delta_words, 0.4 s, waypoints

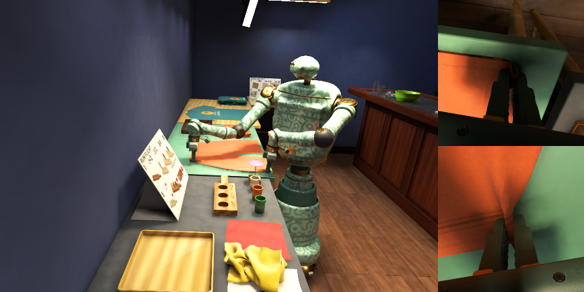R -124 674 1635, -1 100 -1, -1 -1 -100, 9. L 307 676 1524, -11 99 2, -10 1 -100, 6. Base. Camera 691, 1 33 94, 100 -4 0

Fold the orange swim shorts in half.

R down 4 away 8 tipaway 0 close 2 L right 1 down 2 away 6 tipaway 0 open 1 B500500500
